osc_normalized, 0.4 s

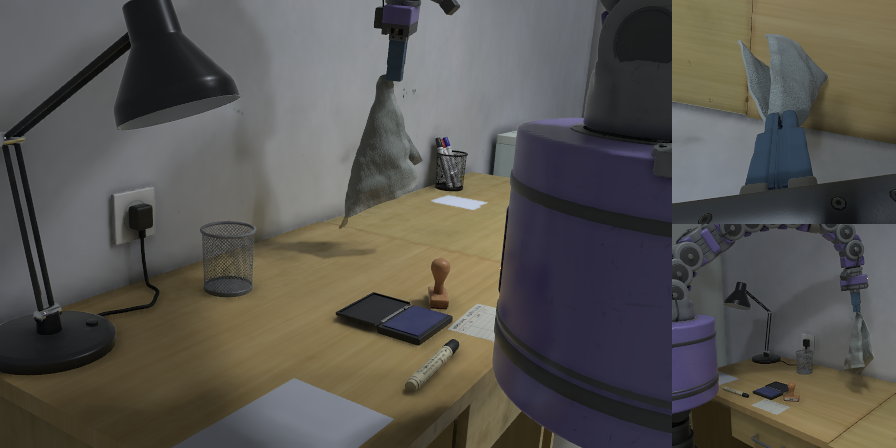R 579 -393 1103, 11 -8 -99, -35 93 -12, 2. Camera -96 731 1172, 56 -79 -27, -81 -59 4

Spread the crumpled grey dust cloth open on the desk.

[-0.012, -0.391, -0.007, -0.068, -0.100, -0.132, 1.00]
